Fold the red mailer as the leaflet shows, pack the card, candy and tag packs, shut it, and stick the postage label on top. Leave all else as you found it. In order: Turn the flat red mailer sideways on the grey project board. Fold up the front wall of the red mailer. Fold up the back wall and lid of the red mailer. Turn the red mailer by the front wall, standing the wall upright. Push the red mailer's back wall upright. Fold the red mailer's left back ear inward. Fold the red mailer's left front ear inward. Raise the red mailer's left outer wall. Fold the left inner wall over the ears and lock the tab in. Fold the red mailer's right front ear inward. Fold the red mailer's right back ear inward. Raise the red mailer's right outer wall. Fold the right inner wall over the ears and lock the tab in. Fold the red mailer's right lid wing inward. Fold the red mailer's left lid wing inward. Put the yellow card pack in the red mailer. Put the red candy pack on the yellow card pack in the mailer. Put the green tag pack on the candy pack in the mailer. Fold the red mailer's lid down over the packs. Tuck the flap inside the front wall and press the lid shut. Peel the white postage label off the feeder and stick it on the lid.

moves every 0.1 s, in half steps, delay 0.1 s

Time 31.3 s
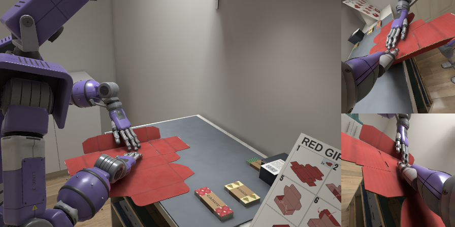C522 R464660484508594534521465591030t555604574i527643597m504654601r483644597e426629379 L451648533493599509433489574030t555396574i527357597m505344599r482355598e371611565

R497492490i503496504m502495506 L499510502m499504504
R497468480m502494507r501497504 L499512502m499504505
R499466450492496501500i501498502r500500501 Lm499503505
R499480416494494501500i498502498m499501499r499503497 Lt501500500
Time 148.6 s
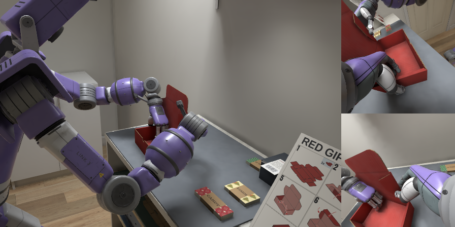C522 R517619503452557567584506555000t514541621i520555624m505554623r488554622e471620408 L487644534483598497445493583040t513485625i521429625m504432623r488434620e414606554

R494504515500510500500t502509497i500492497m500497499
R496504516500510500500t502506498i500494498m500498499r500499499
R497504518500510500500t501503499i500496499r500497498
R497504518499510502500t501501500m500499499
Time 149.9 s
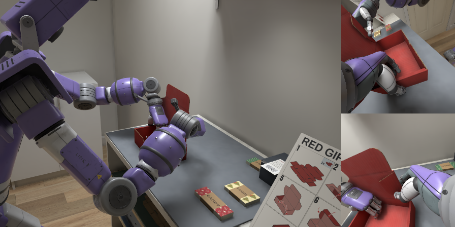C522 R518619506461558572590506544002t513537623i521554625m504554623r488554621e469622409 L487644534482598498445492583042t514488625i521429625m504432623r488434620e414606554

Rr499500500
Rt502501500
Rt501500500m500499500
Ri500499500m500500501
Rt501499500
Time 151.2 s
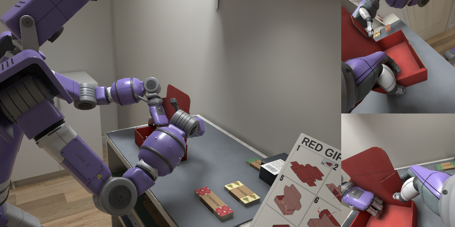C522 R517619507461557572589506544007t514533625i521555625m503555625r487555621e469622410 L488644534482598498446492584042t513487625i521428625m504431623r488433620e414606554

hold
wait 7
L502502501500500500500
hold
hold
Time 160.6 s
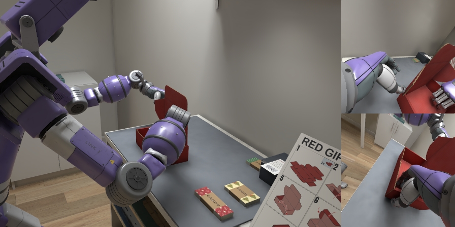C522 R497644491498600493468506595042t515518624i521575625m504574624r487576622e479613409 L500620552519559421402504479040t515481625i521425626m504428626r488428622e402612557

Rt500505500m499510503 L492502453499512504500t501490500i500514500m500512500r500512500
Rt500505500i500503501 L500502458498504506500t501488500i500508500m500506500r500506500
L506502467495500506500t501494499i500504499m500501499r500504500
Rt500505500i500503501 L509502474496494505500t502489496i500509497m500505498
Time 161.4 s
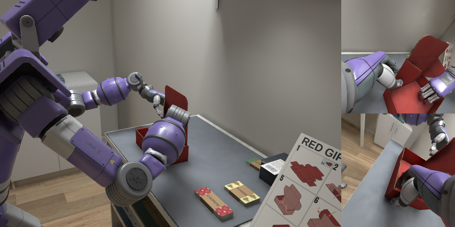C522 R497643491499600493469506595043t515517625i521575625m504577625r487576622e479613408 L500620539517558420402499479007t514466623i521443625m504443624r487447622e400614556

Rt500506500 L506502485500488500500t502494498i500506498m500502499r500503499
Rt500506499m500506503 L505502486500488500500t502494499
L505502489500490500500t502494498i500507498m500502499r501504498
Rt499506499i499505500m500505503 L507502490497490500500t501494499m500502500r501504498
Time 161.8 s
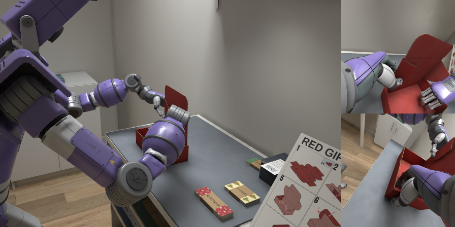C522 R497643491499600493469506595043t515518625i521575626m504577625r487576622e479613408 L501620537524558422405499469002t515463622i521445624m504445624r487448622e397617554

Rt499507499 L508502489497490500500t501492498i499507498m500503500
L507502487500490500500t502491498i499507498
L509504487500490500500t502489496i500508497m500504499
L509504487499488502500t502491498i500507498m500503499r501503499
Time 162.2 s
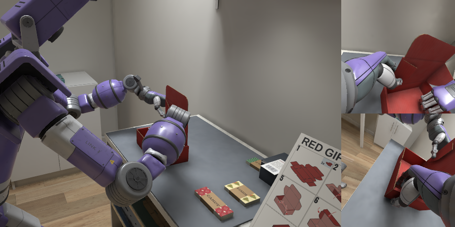C522 R497643491499600493469506595044t515517625i521576625m503576625r487576622e479613408 L502619537530558424407499462001t514463623i520447625m504446624r487447622e395618554

Rt499508499m501506503 L511504488499490502500t502495499i500505499
L509504487500494500500t502497500i500503500m500502500
Ri501503501 Lt502499500i500501500m500501500r500503498
Rt498509499 L504504488497498500500t502500500
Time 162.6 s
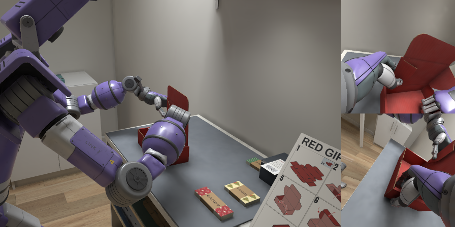C522 R497643491499600493469506595044t516517625i520576625m503576625r487576622e479613408 L504620536535558427410500457002t513464623i521447625m504446625r488446622e395619553

L503504492t502500500i500499500r500502499
L502504494499500502500t501500500m500500499r500501499
Ri501502500m501505503 Lt501500500m500499500
Rt497509499 Lt501501500
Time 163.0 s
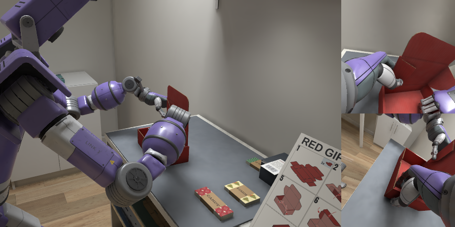C522 R497643491499600494469506595044t516518625i521576626m504576625r487576622e479613408 L504620535535558426410499457005t514465624i521446626m504445625r487445621e395619552

Lr501500500
Rt497509498i500501500m501505503
hold
hold
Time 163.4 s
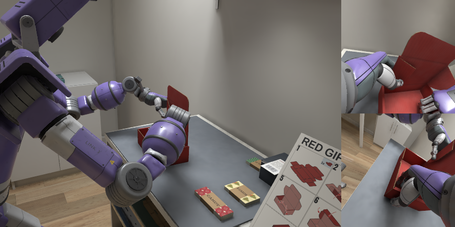C522 R497643491499600494469506595044t516518624i521577626m504576625r487576622e479613408 L504620535535558426410499457007t515467624i521445626m504444625r488444622e395619552

R502502501500500500500t496510498
Ri500501500
Ri500499500
R499504502t498507499i500498500m500503501
R500500500500500500500t499507499m500502501
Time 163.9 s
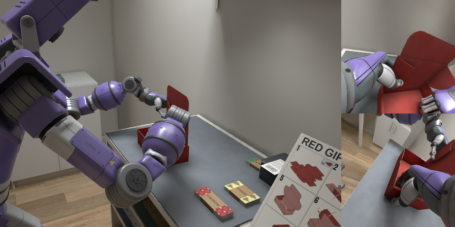C522 R498643491499600495470505595042t514520624i521577626m505578627r487576622e478613408 L504620535535558426410499457007t515467624i521445626m504444625r488444622e395620552

hold
Rt500505500m500500499
Rt500503500m500498499
R500500500500500500500
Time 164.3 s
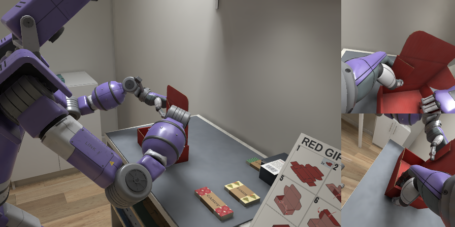C522 R498643491499600495470504595040t513522624i521575626m505579627r487576622e478613407 L504620535535558426410499457007t515467624i521445626m504444625r488444622e395620552

Rt500501500m500497499
Rt501501500
Rt501500500
Rt501499500
Rt501494500i500504500m499503500r500504500
Rt501487500i500509500m499509500r500510500 L502500501r500499500
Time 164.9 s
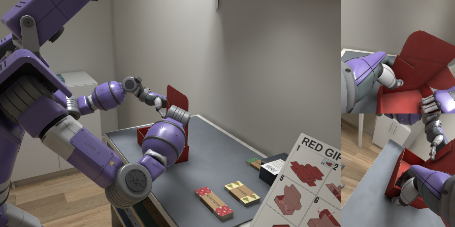C522 R498643491500600496470504595040t514521624i521576626m505576626r487576622e478613407 L504620535535558426410498457007t515467624i521445626m504444625r488444622e395620552

Rt501483500i500514500m500514500r500514500 Lt500501500i500499500m500499500
Rt500485500i500513500m500513500r500512500 L502500501t500502500i500498500m500498500r500498500
Lt500503500i500497500m500497500r500497500
Rt500497500 Lt500503500i500497500m500497500r500497500
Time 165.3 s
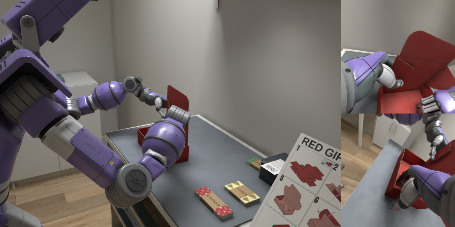C522 R498643491500600496470504595070t515505624i521589626m504589626r487590622e478613407 L504620535535558426410498457009t515468624i521444626m504443625r488443622e395619552

Lt500509500i500488500m500490500r500490500
Lt501516500i500484500m500485500r500487500
Lt501521499i500481500m500484500r500484500
L498500499t501518500i500482500m500482500r500482500
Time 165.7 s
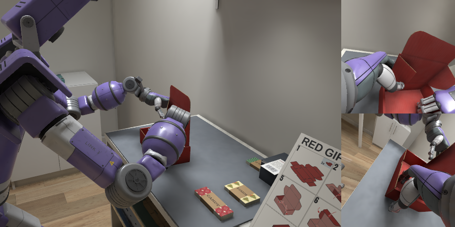C522 R498643491500600496470504595076t515501624i521592626m504592626r487592622e478613407 L504620535535558426410498457030t515478624i521433626m504433625r488433622e396619552

R498500499 Lt500515500i500483500m500482500r500482500
Lt500510501i500487500m500486500r500485500
Lt500504500m500492500
Lt500499500
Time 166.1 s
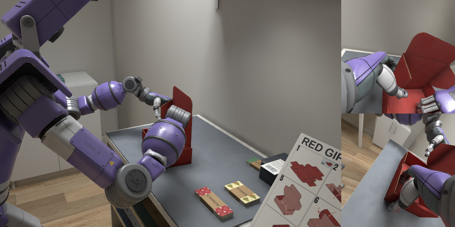C522 R497643491500600496470504595076t515501624i521592626m504592626r487592622e478613407 L504620535535558426410498456073t515499624i521411626m504411625r488411622e395620552

Lt500498500
hold
hold
R496478492498510496500 L486500519
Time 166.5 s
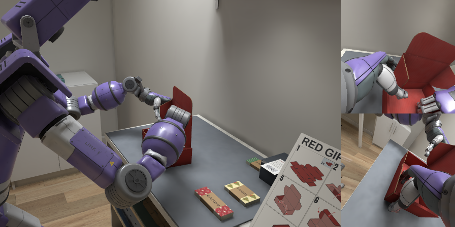C522 R497643491500600496470504595076t515501624i521592626m504592626r487592622e478613407 L504620535535558426410498456076t515499624i521408626m504408625r488407622e395620552

R491452481494518491500 L471500543
R490426473495516489500 L463496569
R493416465499514492500 L463494579500502500500
R499436443502522494500 L473492572507508500500
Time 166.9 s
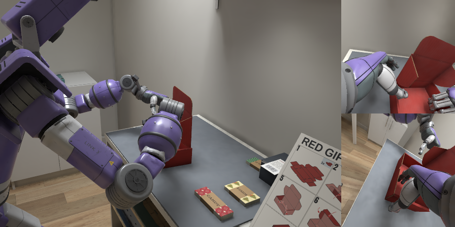C522 R496631487505600493480508598076t515501624i521592626m504593626r487592622e480609402 L498619546535558426410499456076t515499624i521408626m504408625r488407622e390617557

R502470425501532498500 L488490548512516501500
R513490428502538501500 L496486529518522503500
R523496448503538502500 L499488519520526502500
R532500466502538501500 L502488518520528502500
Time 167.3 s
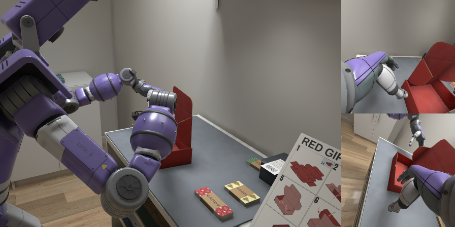C522 R497625474505600493500507600076t515501624i521593626m504593626r487592622e477607390 L495618555527564428406501466076t515499624i521408626m504408625r488407622e392612561

R535500478502538501500 L504490515520528502500
R539500484503538500500 L505488514520528502500
R542500486503538500500 L502486514520528502500
R542500486503538500500 L502486514520526502500
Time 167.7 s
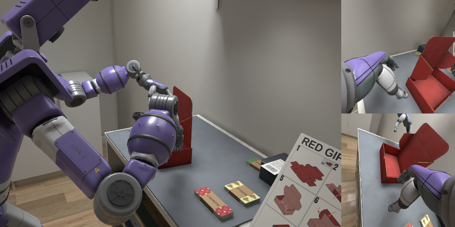C522 R504625469503600494528505596076t515501624i521593626m504593626r487592622e475606385 L495616558511574434401503486076t515499624i521408626m504408625r488407622e399605564

R542500486503538500500 L502488514520526502500
R545502486503538500500 L502488514520528502500
R544500487503538500500 L503488512520526502500
R542500486503538500500 L501492508513516502500
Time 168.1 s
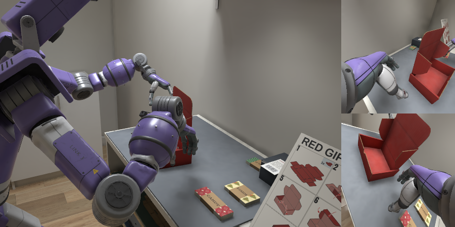C522 R515625465501600496557503582076t515501624i521593626m504593626r487592622e475606385 L495613562496585447400502510076t515499624i521408626m504408625r488407622e409595565

R542500486503538500500
R542500486503538500500 L500500500
R542500486503538500500
R542500486503538500500
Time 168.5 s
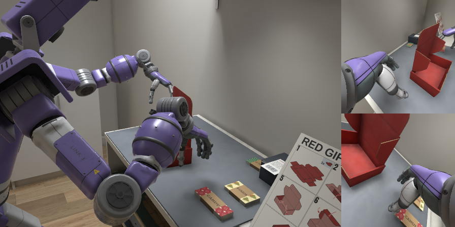C522 R523625463500600498575501566076t515501624i521593626m504593626r487592622e475607386 L495612563493587450401500514076t515499624i521408626m504408625r488407622e410593565

R538500488503534500500
R525498493502522501500
R510500497
hold
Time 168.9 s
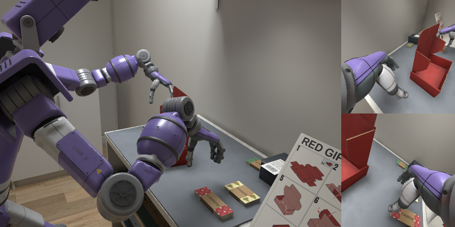C522 R530624460499600500589501546076t515501624i521593626m504593626r487592622e476608389 L495612563493587450401500514076t515499624i521408626m504408625r488407622e410593565

hold
hold
B503496500
B508489500
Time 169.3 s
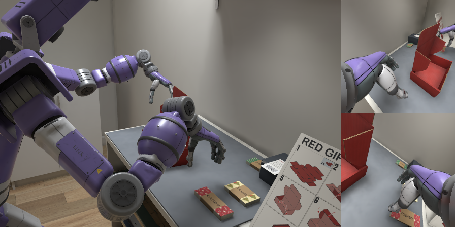C522 R530624460499600500589501546076t515501624i521593626m504593626r487592622e477608389 L495612563493587450401501514076t515499624i521408626m504408625r488407622e411593565

B513481500
R506502499500500500500 B517474500
R504502498 B520470500
B522468500
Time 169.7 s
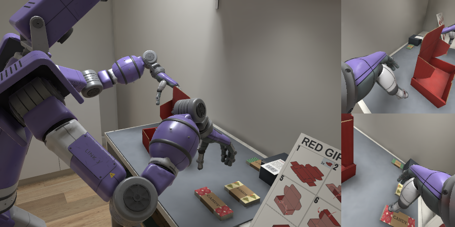C522 R540624455499600500589501546076t515501624i521593626m504593626r487592622e484608385 L504612558493587450401500514076t515499624i521408626m504408625r488407622e418594561

B522468500
R499500502 B520470500
B517474500
B514480500
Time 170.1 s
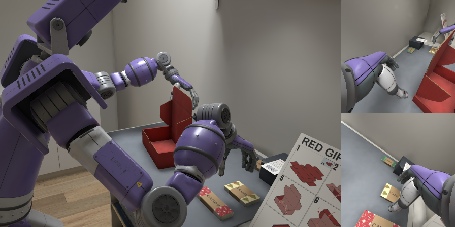C522 R554625448499600500589501546076t515501624i521593626m504593626r487592622e498608378 L519613550493587450401500514076t515499624i521408626m504408625r488407622e432593554

B509487500
hold
hold
hold
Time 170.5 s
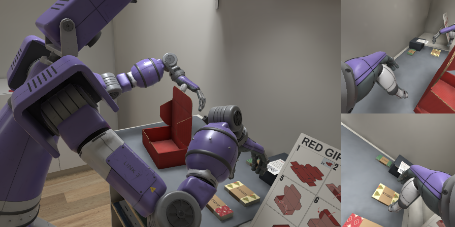C522 R559625445499600500589501546076t515501624i521593626m504593626r487592622e505608374 L524613548493587450401500514076t515499624i521408626m504408625r488407622e439593550

R496524499t500494500i500506500m500506500r500507500 B500499500
R497548498t500492500i500508500m500508500r500509500
R497538498
hold
